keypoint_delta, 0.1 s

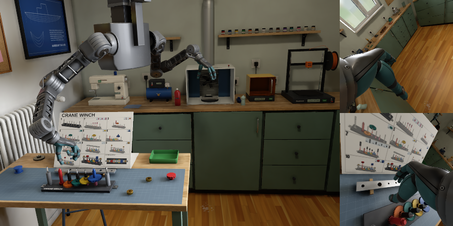R -519 564 1212, 0 100 0, 69 1 72, 48, tips 15 15 124, 24 79 125, 7 78 125, -10 40 66. L 234 306 1905, 0 100 0, -81 0 59, 96, tips 15 12 123, 21 -106 124, 4 -106 125, -13 -107 122. Base. Camera 660, -1 28 96, 100 5 0

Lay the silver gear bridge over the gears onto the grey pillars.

R519513510509500492492500506t500500500i500501500m500500500r500500500 L500500500 B500500500
